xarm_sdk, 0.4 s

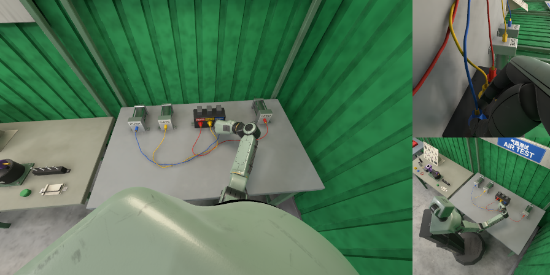R 597 413 57, 56 60 -57, -73 68 0, 5, tips 19 41 147, 21 76 150, 8 54 76, -14 51 68. Base. Head 43 54. Camera 83 50 790, 42 40 -81, 68 -73 0
arm.set_servo_cartesian([596.9, 413.0, 56.7, 179.9, 55.0, -133.0])
arm.set_gripper_position(39)
arm.move_thumb(19.2, 40.8, 147.0)
arm.move_index(21.0, 76.1, 149.5)
arm.move_middle(8.3, 54.2, 76.1)
arm.move_ring(-13.6, 51.2, 67.7)
base.move(0.0, 0.0, 0.0)
head.move(43.2, 54.4)

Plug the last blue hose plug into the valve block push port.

arm.set_servo_cartesian([593.9, 410.3, 61.8, 179.8, 55.0, -133.0])
arm.set_gripper_position(132)
arm.move_thumb(19.7, 30.4, 148.8)
arm.move_index(19.9, 82.9, 149.5)
arm.move_middle(8.3, 51.7, 85.7)
arm.move_ring(-13.5, 47.9, 78.0)
base.move(0.1, 0.0, 0.0)
